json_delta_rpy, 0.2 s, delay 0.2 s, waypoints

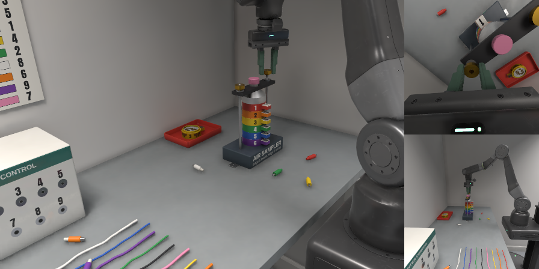R 525 -262 1062, 0 0 -100, 57 82 0, 27. Base. Camera -73 635 1323, 65 -65 -40, -72 -69 -5

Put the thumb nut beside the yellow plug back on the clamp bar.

{"arm": {"position": {"x": -0.5, "y": 0.4, "z": -10.8}, "grip": 0.00}, "base": {"forward": -0.5, "left": 0.2, "turn_left": 0.0}}
